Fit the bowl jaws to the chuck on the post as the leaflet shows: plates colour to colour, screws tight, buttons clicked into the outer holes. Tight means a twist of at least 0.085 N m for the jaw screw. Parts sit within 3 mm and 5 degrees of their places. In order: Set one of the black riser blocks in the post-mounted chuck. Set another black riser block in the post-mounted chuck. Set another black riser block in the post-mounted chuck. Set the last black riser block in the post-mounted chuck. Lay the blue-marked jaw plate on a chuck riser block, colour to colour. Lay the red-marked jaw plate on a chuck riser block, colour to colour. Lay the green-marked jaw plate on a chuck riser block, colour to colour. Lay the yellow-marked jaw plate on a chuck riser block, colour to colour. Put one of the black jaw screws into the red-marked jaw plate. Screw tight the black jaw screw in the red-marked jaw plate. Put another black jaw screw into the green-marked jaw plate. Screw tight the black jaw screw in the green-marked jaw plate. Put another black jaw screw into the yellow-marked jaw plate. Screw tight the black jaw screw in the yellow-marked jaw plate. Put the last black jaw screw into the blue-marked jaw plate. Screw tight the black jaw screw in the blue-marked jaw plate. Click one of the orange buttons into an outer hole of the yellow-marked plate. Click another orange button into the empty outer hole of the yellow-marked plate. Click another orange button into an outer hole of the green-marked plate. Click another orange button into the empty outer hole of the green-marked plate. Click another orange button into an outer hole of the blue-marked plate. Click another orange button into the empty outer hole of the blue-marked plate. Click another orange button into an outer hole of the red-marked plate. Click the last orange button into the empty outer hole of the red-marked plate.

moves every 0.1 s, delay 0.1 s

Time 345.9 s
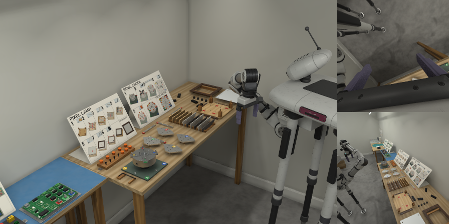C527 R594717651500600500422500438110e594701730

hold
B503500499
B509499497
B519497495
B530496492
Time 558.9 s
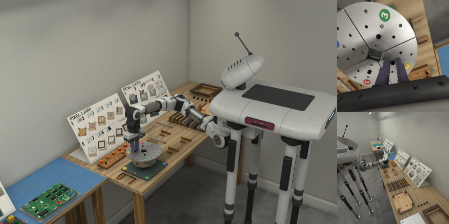C527 R450775675500600500445499417017e510735739

R499501500500462500500e503488499
R500499500500485500500
R500500500500497500500
R500500500500504500500
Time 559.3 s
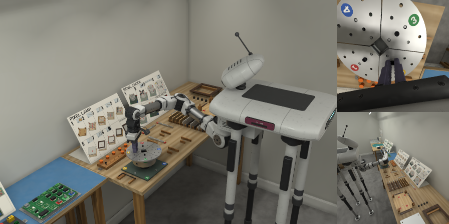C527 R449776675500600500476500403009e511732738

R500499500500525500500
R500499500500548500500
R500499500500560500500
R500499500500563500500
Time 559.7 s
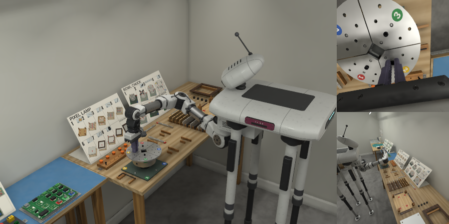C527 R449776675500600500436500423009e512730738

R500499500500563500500
R500499500500563500500e503489498
R499499500500563500500e501495499
R499499500500563500500e501497499
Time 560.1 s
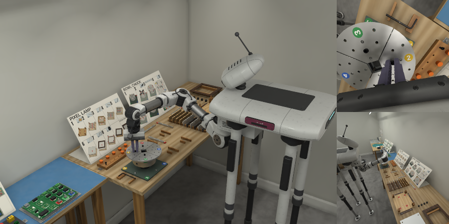C527 R450776675500600500401500512009e514724737

R499499500500563500500e500501500
R499499500500563501500
R499499500500563501500e500499500
R499499500500563500500e500500500
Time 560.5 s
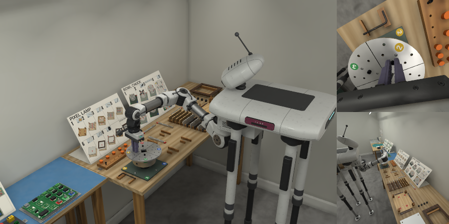C527 R450776675500600500448500585009e514723737

R499499500500563500500e498505501
R499499500500563500500e499501500
R499499500500563500500e500500500
R499499500500563500500e500500500
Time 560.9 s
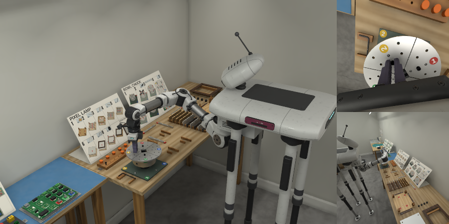C527 R450776675500600499523501597009e514724737

R499499500500563500500
R499499500500563500500e500500500
R499498501500563500500e501499500
R499498501500563500500e501496499
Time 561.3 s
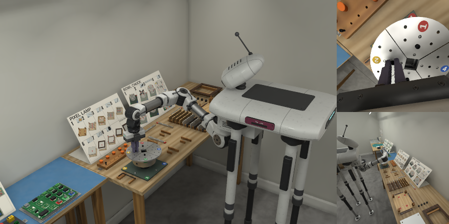C527 R450776674500600499595500533009e514723737

R499498501501564500500e500498499
R499498501501560500510
R499498501500538500509
R499498501500515501500
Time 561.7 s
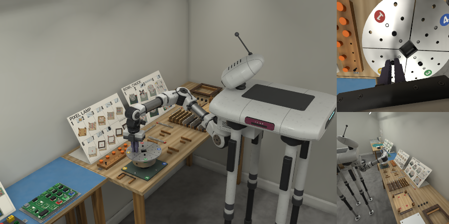C527 R449776675499600499591500458017e515721737

hold
hold
hold
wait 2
R501500500500475499500
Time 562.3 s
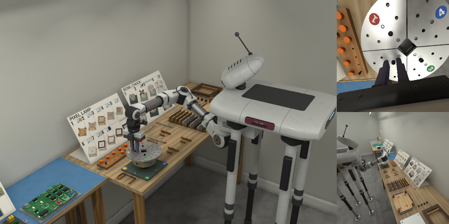C527 R449776675499600500590501456018e515721737

R501500499500450499500e494517503
R500501499500438500500
R499501500500438501500
R500500500501437500500
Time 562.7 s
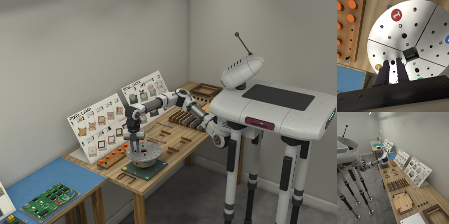C527 R449776675500600499598501521018e513727738

R500500500501437500500e495516502
R500500500500437500500
R500500500500437500500
R500500500500437500500e500503501
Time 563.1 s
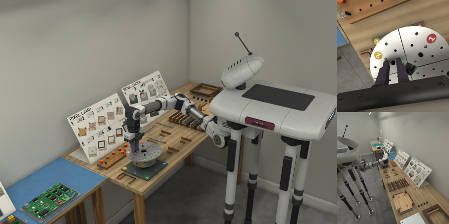C527 R449776675500600500545501589018e511733739

R500500500500437500500
R500500500500437500500
R500500500500437500500e501498500
R500500500500437500500e502494500
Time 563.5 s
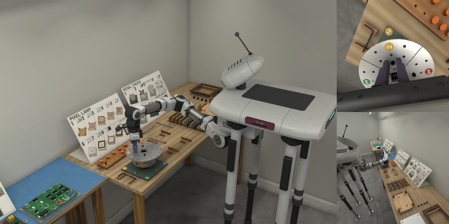C527 R449776675500600500458500591018e510734738

R500500500500437500500
R500501500500437500500e501497500
R500501500500437500500
R501499500500437500500
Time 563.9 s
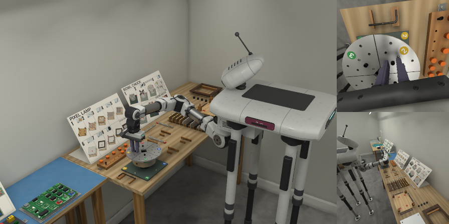C527 R449776675500600500403500525018e511733738

R500500500500437500500e500500500
R499500500500437500500e501496500
R500499500500437500500
R500500500500437500500e501498500
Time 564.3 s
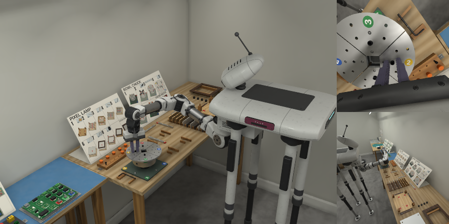C527 R449776675499600500414499449018e511733739

R500501500500441500483
R500500500500462500500
R500500500500484500500
hold
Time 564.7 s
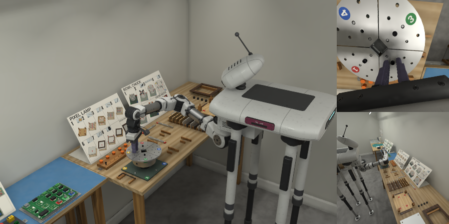C527 R449776675499600500475499403017e510734739

hold
hold
R500500500500505500500
R500499500500525500500
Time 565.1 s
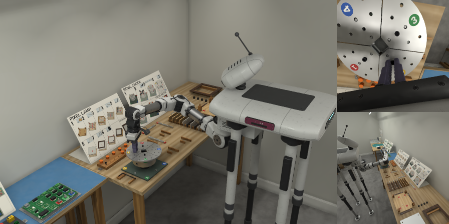C527 R449776675499600500476500403008e510734739

R500499500500548500500e504485499
R500499500500560500500
R500499500500563500500
R500499500500563500500
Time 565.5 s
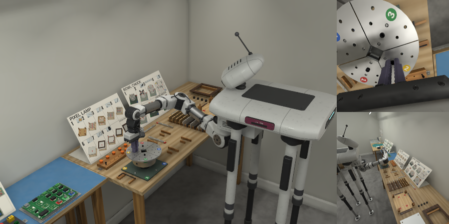C527 R449776675500600500421500439008e512728738

R500499500500563500500
R500499499500563500500e504487497
R499499499500563500500e502495499
R499499499500563500500e501496499
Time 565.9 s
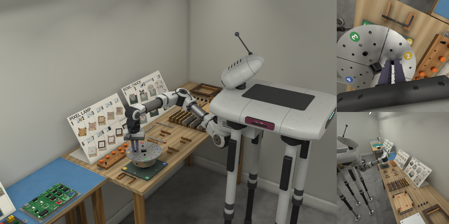C527 R450776675500600500403500524008e514723737

R499499500500563501500e500502501
R499499500500563501500
R499499500500563501500e499504501
R499499500500563501500
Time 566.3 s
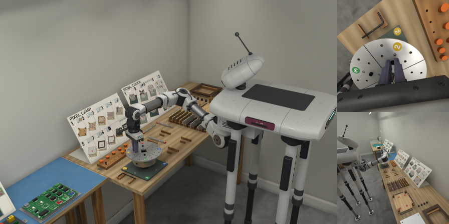C527 R450776675500600500458500591008e514723737

R499499500500563500500e499502500
R499499500500563500500e500501500
R499499500500563500500e500500500
R499499500500564501500e500501501
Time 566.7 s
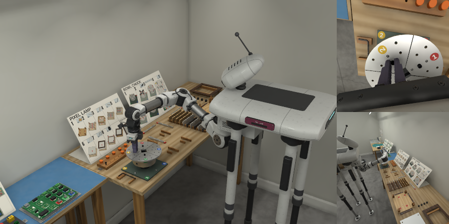C527 R449776675500600500544500590009e514723737

R500499500500564500500
R500499499500563500500e499502500
R500499499500563500500
R500499499499564500500e503492498
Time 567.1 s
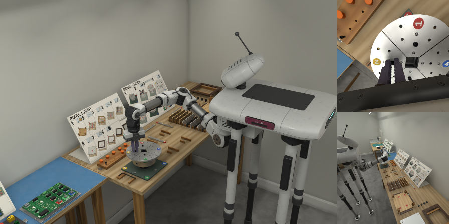C527 R450776675500600500595500533009e514723737

R499499500499560501510
R499499500500539500508
hold
hold
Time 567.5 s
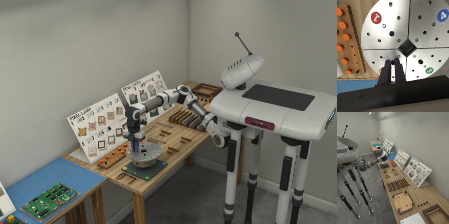C527 R449776675499600500591501457017e515719736

hold
hold
hold
hold
R500491500
